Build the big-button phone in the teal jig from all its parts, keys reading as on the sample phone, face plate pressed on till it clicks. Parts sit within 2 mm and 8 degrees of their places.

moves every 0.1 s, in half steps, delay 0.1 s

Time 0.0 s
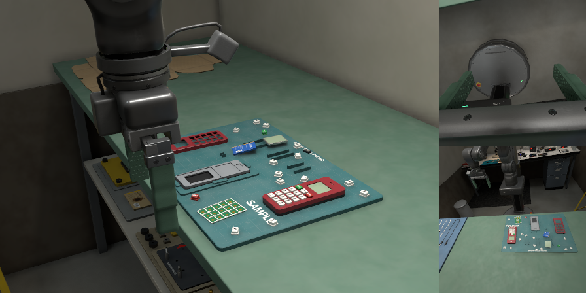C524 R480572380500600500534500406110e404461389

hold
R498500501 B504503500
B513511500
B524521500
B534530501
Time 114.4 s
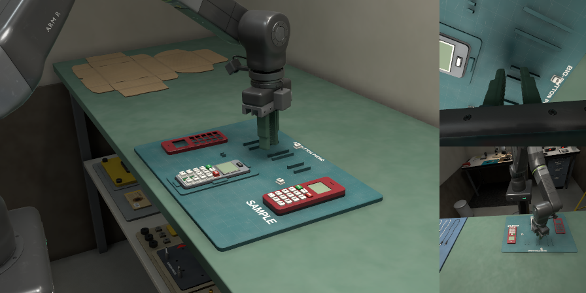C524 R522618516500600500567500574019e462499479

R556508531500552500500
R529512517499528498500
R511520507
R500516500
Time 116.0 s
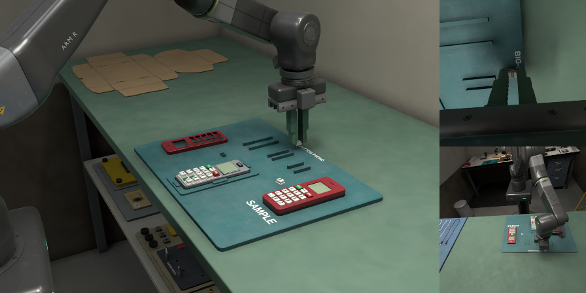C524 R535620524500600500592500540011e470511484

R441478464500548500500
R413484446500572500500
R396490435500584500500
R392496434500588500500
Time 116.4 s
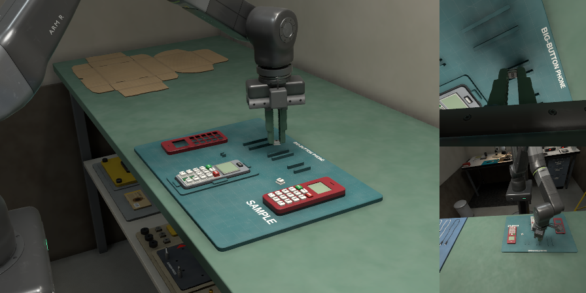C524 R521617516500600500600500500011e463499479

R393498436501588502500
R394498434501588502500
R394500434501588502500
R394500436498588501500
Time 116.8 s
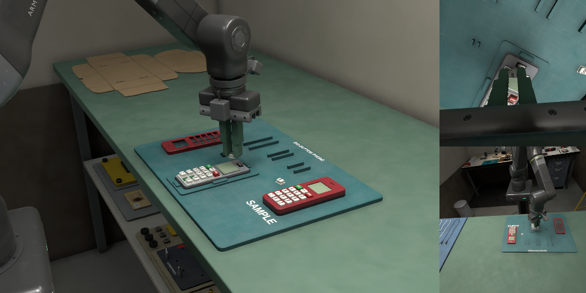C524 R498616502500600501580500440011e451486473

R411502447498574501500
R438502463500552500500
R467502480501528502500
hold
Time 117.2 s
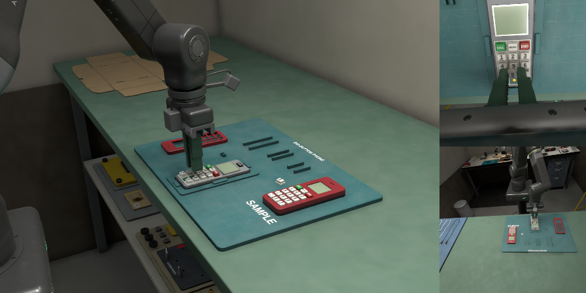C524 R482617492501600500543500410011e442479469

hold
hold
hold
R499506498
R499512496
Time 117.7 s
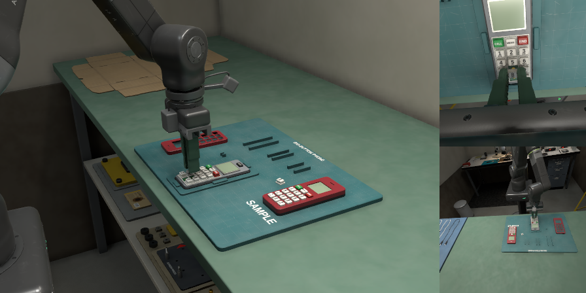C524 R481617492500600500542500409011e442478468

R499512496
R499506498
R499502498
hold
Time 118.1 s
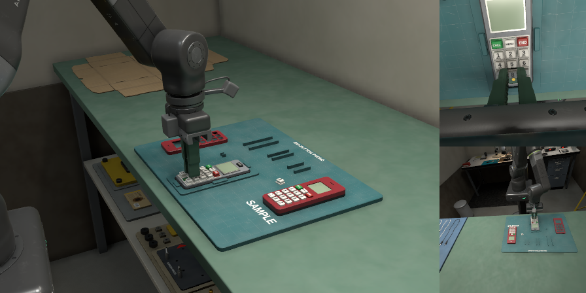C524 R481620492500600500542500409011e443480470

hold
R497496499
hold
hold
R499502498
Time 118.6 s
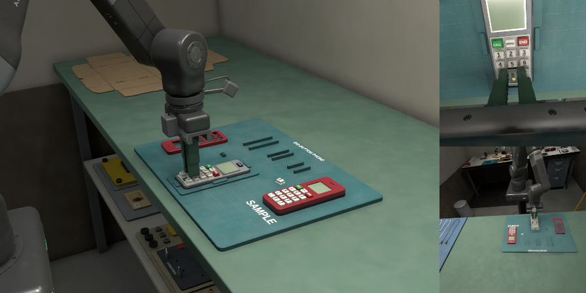C524 R481619492500600500542500409011e443479469

hold
hold
hold
R499498498500500500510
R499498498500500500508
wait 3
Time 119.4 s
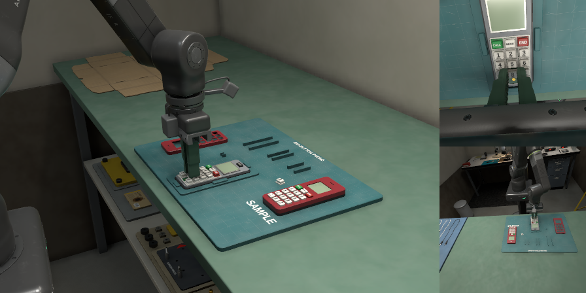C524 R481620492500600500542500409011e443480470

hold
R499494498
R499484498
R508484497
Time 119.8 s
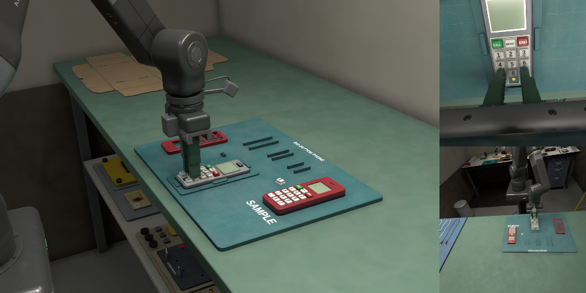C524 R481619492500600500542500409019e443479469

R523492494500498500500
R550500491500492500500
R578502485500488500500
R596502483500486500500
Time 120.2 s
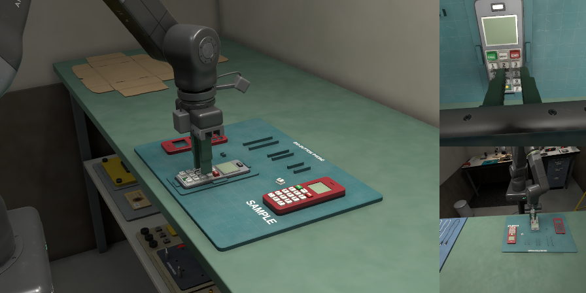C524 R489618491500600500545500411019e445480468

R602500483502486499500
R602500483501484497500
R600502482499484498500
R586504485499488498500
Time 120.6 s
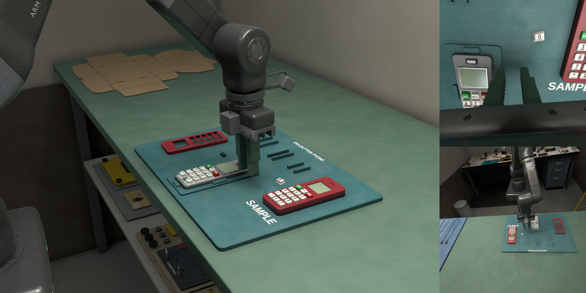C524 R511618487500600500555500417019e457485465

R562506489500492500500
R533512492500494500500
R513520495
R502518499
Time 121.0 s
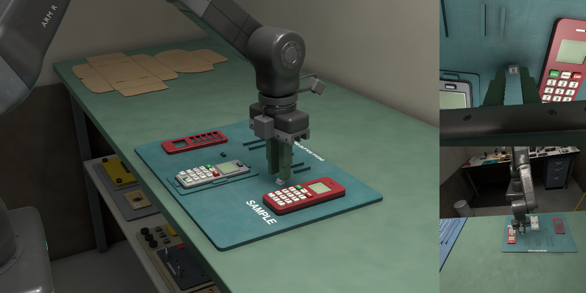C524 R522620485499600500560500420019e465491465

R500508500
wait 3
R497500499500500500490
hold
hold
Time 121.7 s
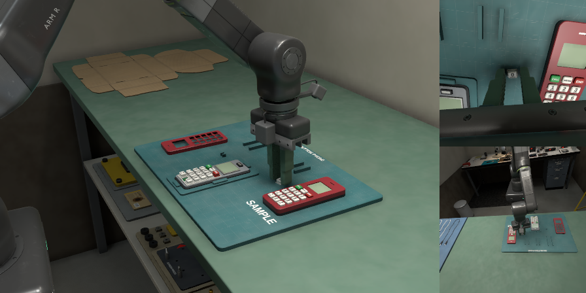C524 R523622485500600500560500420019e467493465

hold
hold
hold
R499488498500500500497
R499472498500500500507
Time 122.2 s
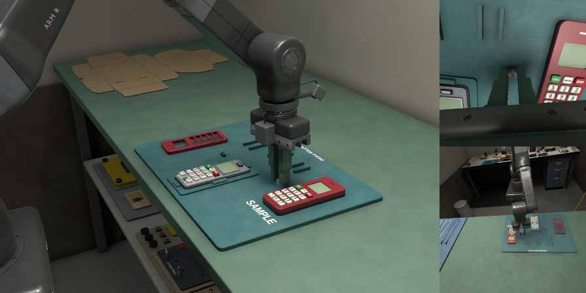C524 R522623485500600500560500420012e467493465

R489466500499502498500
R473476501500504500500
R444488505500508500500
R414492509500510500500
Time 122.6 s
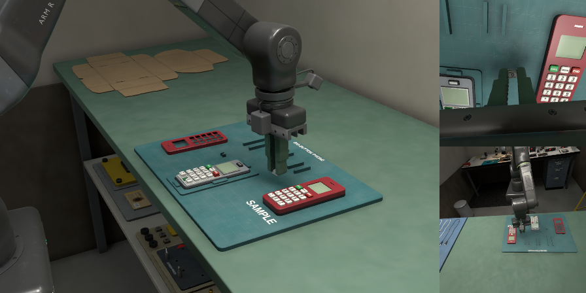C524 R520617486500600500559500419011e463489464

R394494512500514500500
R388496512502514499500
R387500510502514499500
R389500510501516502500
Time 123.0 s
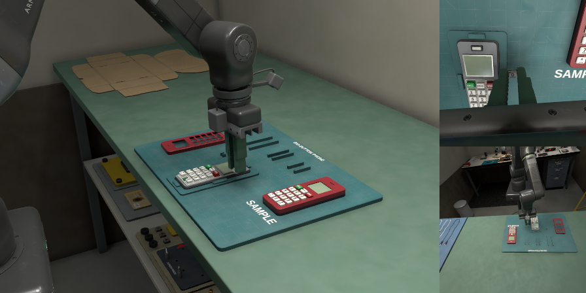C524 R500616488501600500551500414011e451482465

R403502509501514502500
R430502506501508502500
R461502503500504500500
R485500501
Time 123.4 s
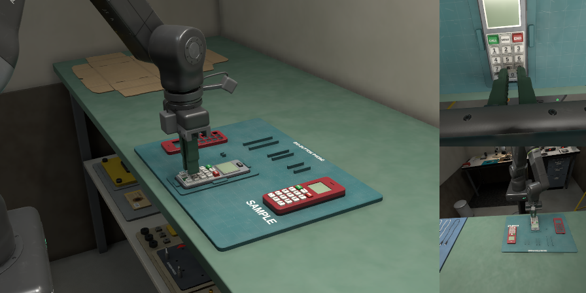C524 R480617490500600500543500410011e441477467

hold
R499500498
hold
R499504498
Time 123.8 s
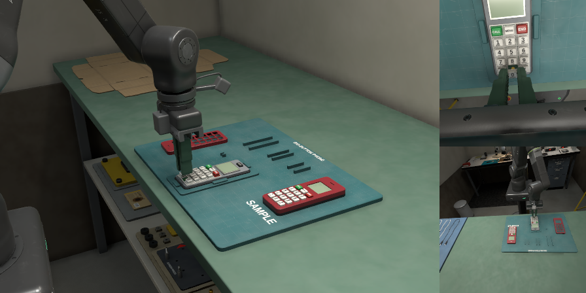C524 R478617490500600500542500409011e440477468

R499510498
R499512498
R499508498
hold
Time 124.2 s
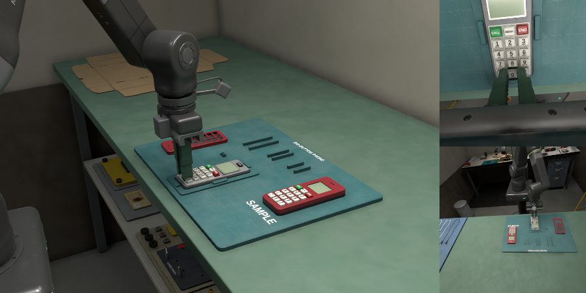C524 R478619490500600500542500409011e441478469

R499500498
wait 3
R499500498500500500510
R499500498500500500508
hold
hold
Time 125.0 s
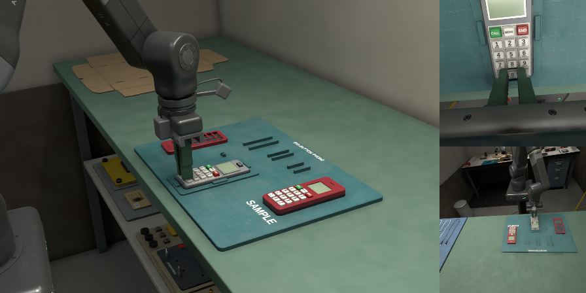C524 R478620490500600500542500409011e441479469

hold
hold
R499492498
R497482499
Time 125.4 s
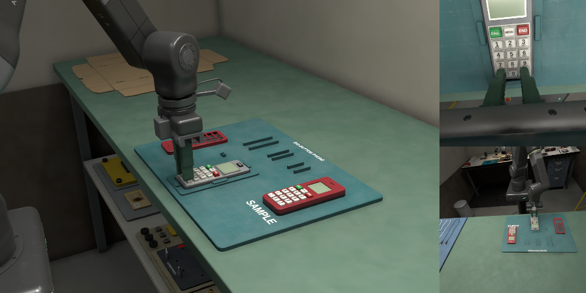C524 R478620490500600500542500409019e441479469

R497480499
R499488498
hold
R499498498
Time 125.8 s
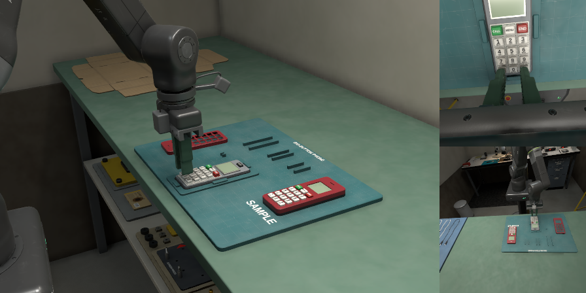C524 R478617490500600500542500409019e440477467

hold
R499500509500500500540
R501502527500502500540
R503502556500502500540
R504504588500502500540
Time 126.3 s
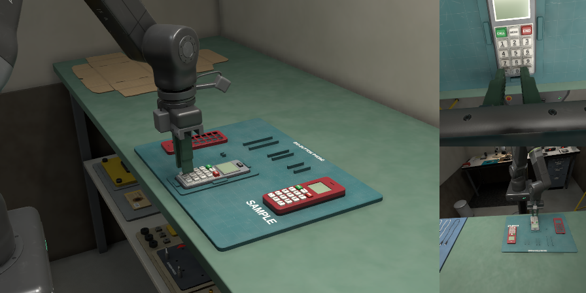C524 R478617493500600500542500409019e439478469

R505504609500504500531
R505502615
R505500615503504501500
R504502613503504501500
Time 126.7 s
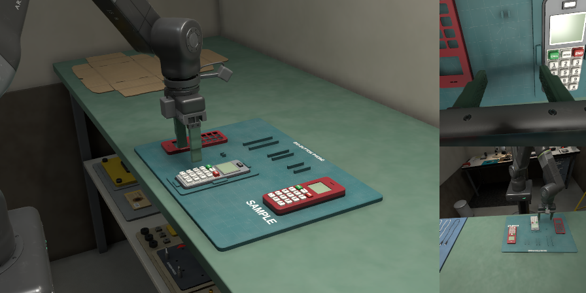C524 R479618515500600499540499408071e439484479

R503506599502504499500
R501508570
R501512538
R501520515
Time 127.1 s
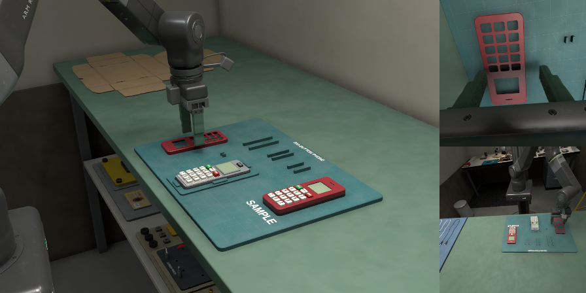C524 R480619535500600499537499407071e438492489

R500520500
R499508498
hold
hold
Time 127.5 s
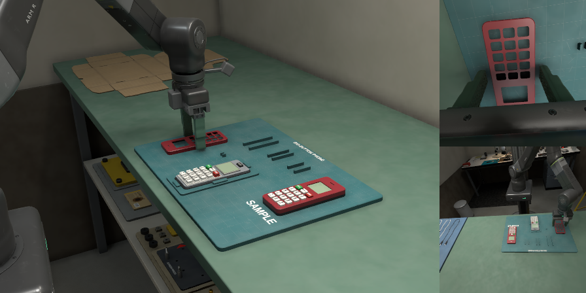C524 R480623537500600500537500407071e439495492

R499498498500500500482
hold
hold
hold
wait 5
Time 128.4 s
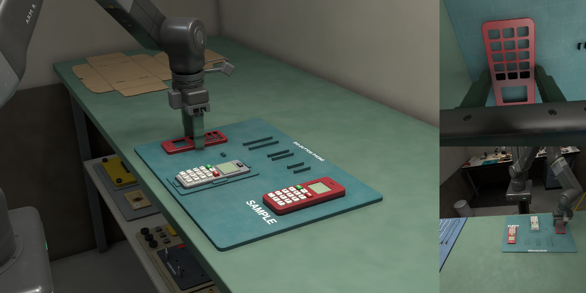C524 R480623537500600500537500407059e439495492

hold
R499492496
R499482496
R500476494500492500500
R502476489500478500500
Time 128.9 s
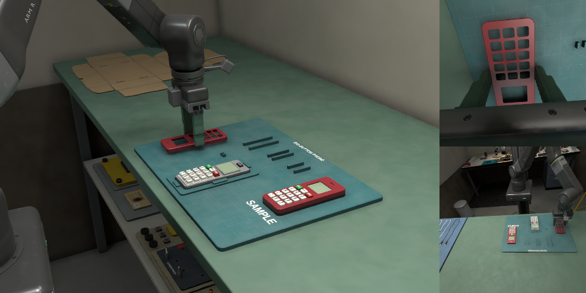C524 R480621537500600500538500408059e439494491

R505480477500454500500
R506484464500426500500
R510488456500408500500
R511494454500402500500
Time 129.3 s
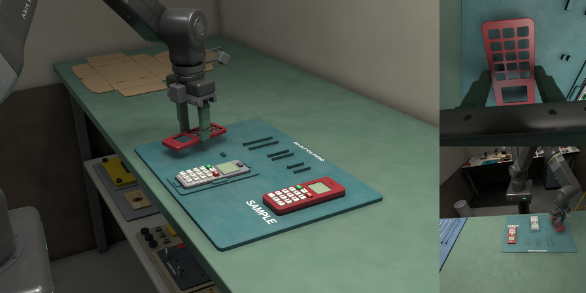C524 R481617532500600500572500431059e439490487

R511498454500400500500
R511498454500402500500
R509498454499402498500
R509498454499402498500
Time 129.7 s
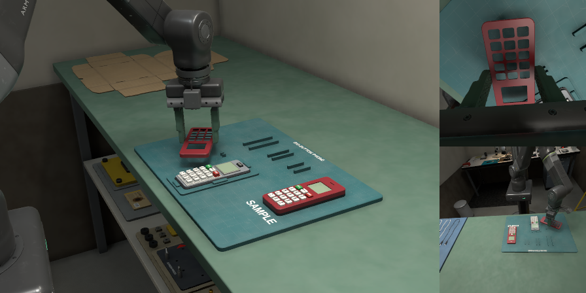C524 R484617522500600500600500496059e440487482

R511498454500400500500
R511498454500400500500
R509500452500402500500
R509498454500402500500
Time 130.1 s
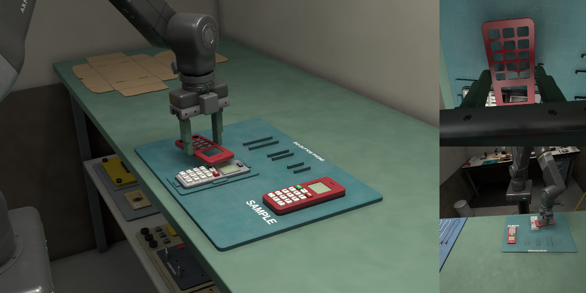C524 R486617513500600500577500564059e442485478

R511498454500402500500
R511498454500400500500
R509498454500400500500
R509498454499402498500
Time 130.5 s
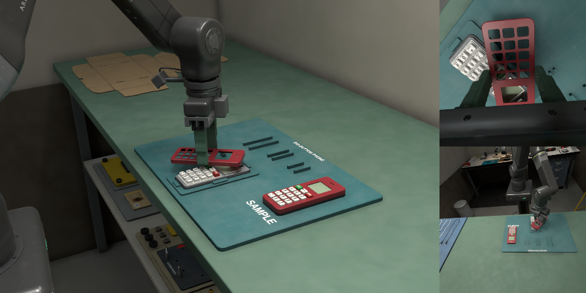C524 R489617504499600500515500599059e445483474

R509500459499416498500
R506500470500438500500
R502504482500462500500
R499510492
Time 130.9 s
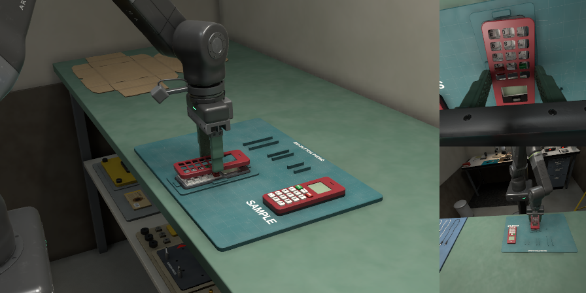C524 R491617496500600500461500592059e446482470

R499512498
hold
hold
hold
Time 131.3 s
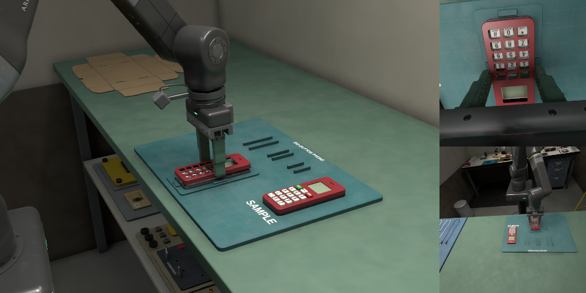C524 R491619496500600500458500591059e447483471

R497502497
R497506497
R497506499
R497504499
R499502498
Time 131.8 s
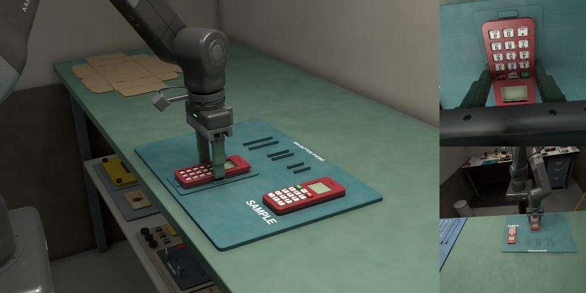C524 R491620496500600499458500591059e448483471

R499502498
R499504498502498499500
hold
hold
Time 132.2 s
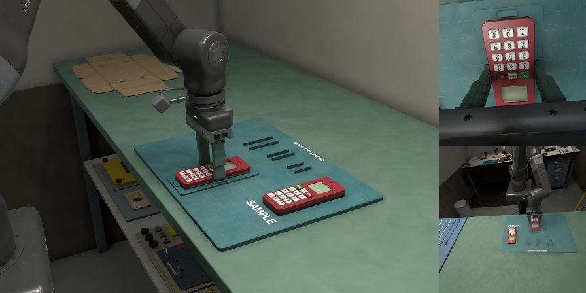C524 R491621496500600500458500591059e448484472

R499500498
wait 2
R497504499500500500500
R497508499
R499512498
R499514498
R499518498
